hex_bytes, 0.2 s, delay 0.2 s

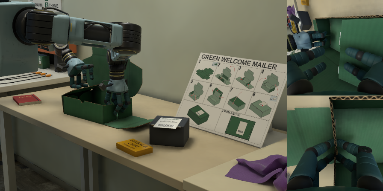R -108 483 1763, 0 100 1, -74 0 67, 0, tips 19 -4 130, 19 9 127, -19 6 127, -19 -8 128. L -241 401 1874, 55 67 -49, -50 74 45, 36, tips 19 26 111, 19 -26 111, -19 -26 111, -19 26 111. Base. Camera 524, 0 23 97, 100 1 0

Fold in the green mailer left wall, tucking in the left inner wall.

800800800800800800FFF8008008008008008008008008008008008007E984A6E7800800800ACC800800800800800800800800800800800800800800800
